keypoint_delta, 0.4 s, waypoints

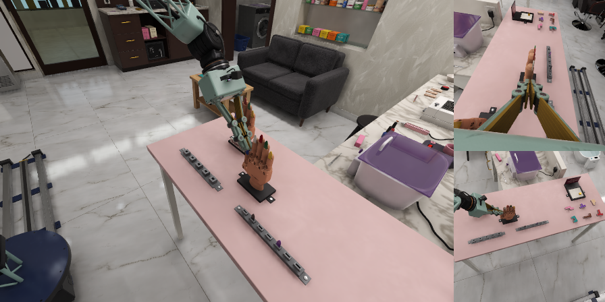R 75 422 532, 40 76 -51, -78 0 -62, 1. Camera 1395, 2 65 76, 100 -3 0

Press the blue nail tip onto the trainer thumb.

R500501499512500512488500493
